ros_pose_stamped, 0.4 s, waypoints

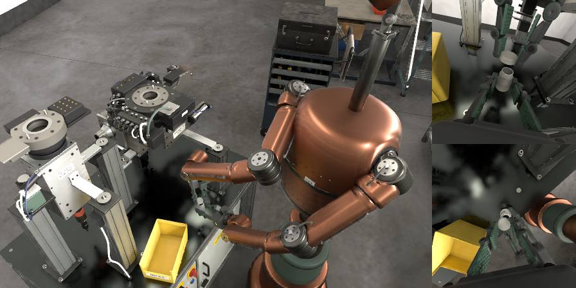R 466 -308 172, 0 0 -100, -100 3 0, 30. L 456 -302 93, 27 -87 -41, -96 -30 0, 36. Camera 894 564 1457, -37 -62 -69, -87 50 1
right_pose: {position: {x: 0.4657, y: -0.3075, z: 0.1716}, orientation: {x: 0.695, y: -0.719, z: -0.002, w: 0.001}}
right_gripper: {position: 0.0304}
left_pose: {position: {x: 0.4564, y: -0.3016, z: 0.0928}, orientation: {x: 0.675, y: -0.498, z: 0.438, w: 0.323}}
left_gripper: {position: 0.0362}

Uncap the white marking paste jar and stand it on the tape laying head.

right_pose: {position: {x: 0.6183, y: -0.2526, z: 0.1872}, orientation: {x: 0.678, y: -0.730, z: 0.029, w: -0.084}}
right_gripper: {position: 0.0000}
left_pose: {position: {x: 0.4564, y: -0.3014, z: 0.0930}, orientation: {x: 0.675, y: -0.498, z: 0.438, w: 0.323}}
left_gripper: {position: 0.0268}
